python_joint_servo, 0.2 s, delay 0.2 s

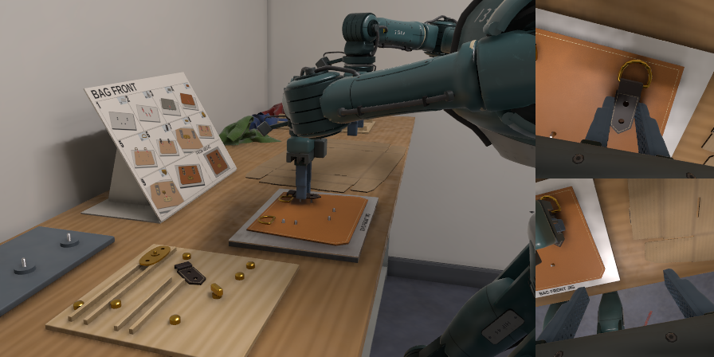R joints 92 71 -85 130 -85 95 -121, 338 -270 167, 0 0 -100, 0 -100 0, 92. L joints 76 -14 -89 63 75 -88 77, 426 -148 45, 0 1 -100, 0 -100 -1, 27. Torso joints 367. Base. Camera 188 841 371, 29 -91 -28, -95 -30 -1
right.servo_j([1.608, 1.247, -1.484, 2.275, -1.483, 1.653, -2.110])
right.gripper.move(0.092)
left.servo_j([1.324, -0.237, -1.549, 1.099, 1.316, -1.543, 1.337])
left.gripper.move(0.027)
torso.move(0.367)
base.move(0.000, 0.000, 0.000)

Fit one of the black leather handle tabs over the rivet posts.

left.servo_j([1.320, -0.238, -1.550, 1.094, 1.313, -1.537, 1.333])
left.gripper.move(0.014)
